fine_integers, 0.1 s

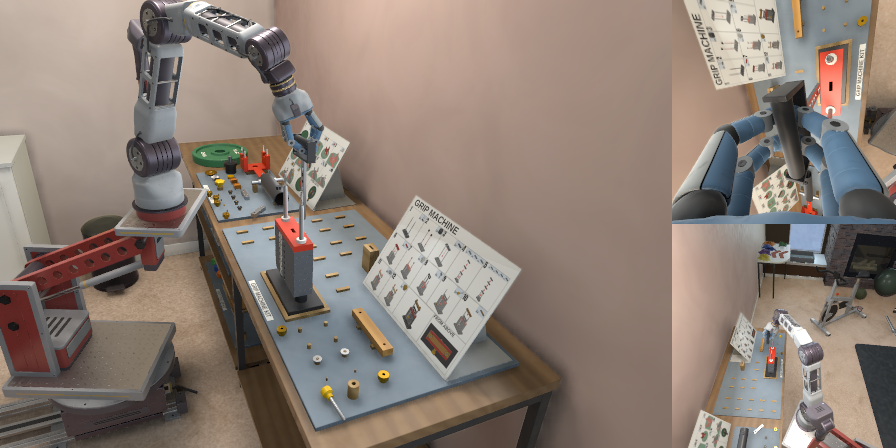R 781 -309 435, 37 11 -92, -89 -24 -39, 0, tips 18 -6 143, 18 3 144, -18 9 145, -18 -1 143. Base. Camera 830 -1467 798, 2 90 -44, 100 0 4
78122,-30919,43476,-22311,16986,-3355,0,1796,-581,14344,1842,282,14355,-1842,881,14476,-1842,-57,14287,0,0,0

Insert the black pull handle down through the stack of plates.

76170,-32140,43396,-22249,17219,-3340,0,1813,1337,13163,1842,-2660,12269,-1842,-2363,12382,-1842,2739,12279,-12,9,-2
